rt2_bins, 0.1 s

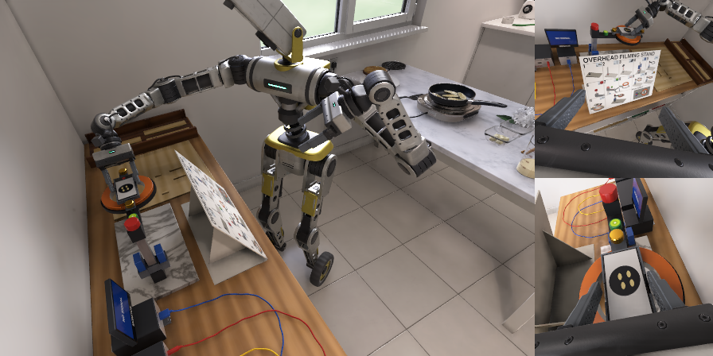R 630 -239 261, 31 65 -70, 90 -44 0, 68. L 327 237 446, 40 -70 -59, -84 -54 8, 110. Base. Camera 905 577 849, -60 -49 -64, -60 80 -5

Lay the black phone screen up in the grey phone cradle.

0 128 128 134 128 128 128 92 128 128 128 128 128 128 0 128 128 128
